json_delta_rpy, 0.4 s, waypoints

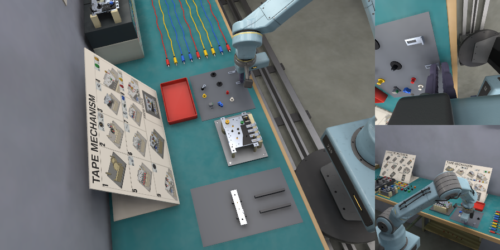R 396 -330 20, 1 0 -100, -100 -4 -1, 8. Camera 622 276 791, 0 -52 -85, -97 19 -12

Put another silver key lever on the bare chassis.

{"arm": {"position": {"x": -0.7, "y": 0.0, "z": 0.1}, "grip": 0.00}}
